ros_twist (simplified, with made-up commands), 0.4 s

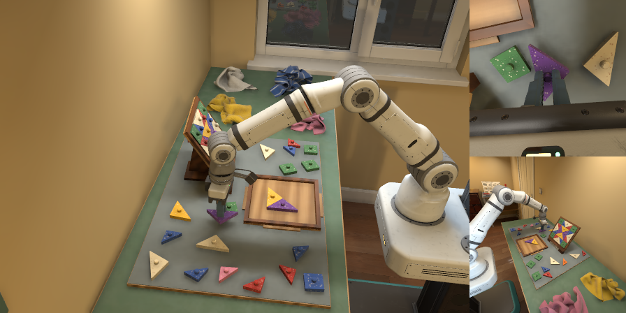R 668 173 64, 0 0 -100, 9 100 0, 12. Base. Camera 522 1093 925, 10 -81 -58, -99 -13 2

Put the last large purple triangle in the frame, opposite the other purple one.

twist: {linear: {x: -0.122, y: -0.107, z: 0.052}, angular: {x: 0.00, y: 0.00, z: 0.00}}
gripper: {position: 0.008}
cmd_vel: {linear: {x: 0.000, y: 0.000}, angular: {z: 0.000}}
